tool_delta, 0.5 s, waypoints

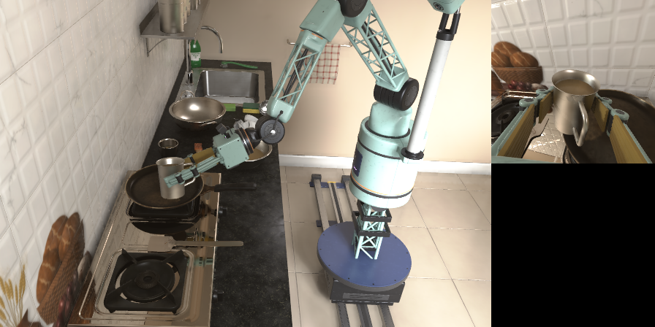R -199 802 1170, -89 38 -25, -17 23 96, 77. Base. Camera 1083, 2 54 84, 100 -4 0

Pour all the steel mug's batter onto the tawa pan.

R511512516497501504488 B500500500
